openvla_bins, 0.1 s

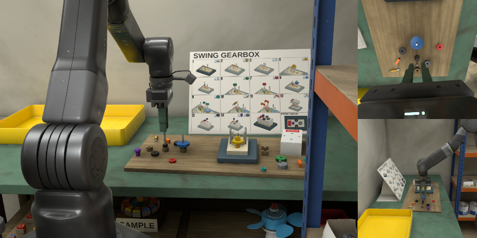R -44 21 1204, 4 95 29, -12 30 -95, 19. Base. Camera 467, -4 -95 -30

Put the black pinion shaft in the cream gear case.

128 132 129 128 128 128 45 128 128 128
